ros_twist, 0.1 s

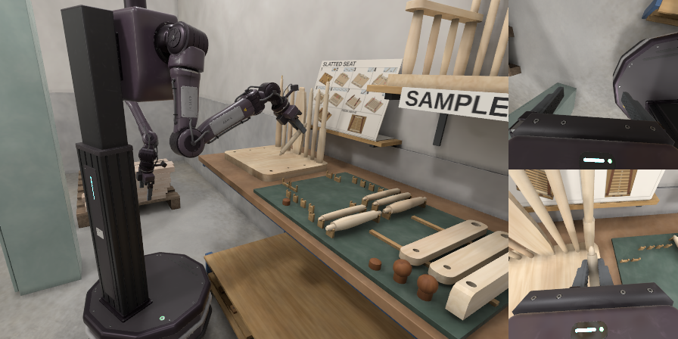R 462 -436 951, 60 -38 -70, -46 -88 9, 17. L 187 269 574, -1 23 -97, -29 -93 -22, 110. Base. Camera -567 -951 1162, 77 55 -32, 59 -80 3

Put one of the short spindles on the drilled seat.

right_twist: {linear: {x: 0.088, y: 0.221, z: 0.019}, angular: {x: -0.01, y: -0.37, z: 0.33}}
right_gripper: {position: 0.000}
left_twist: {linear: {x: 0.000, y: 0.000, z: 0.000}, angular: {x: 0.00, y: 0.00, z: 0.00}}
left_gripper: {position: 0.110}
cmd_vel: {linear: {x: 0.000, y: 0.000}, angular: {z: 0.00}}
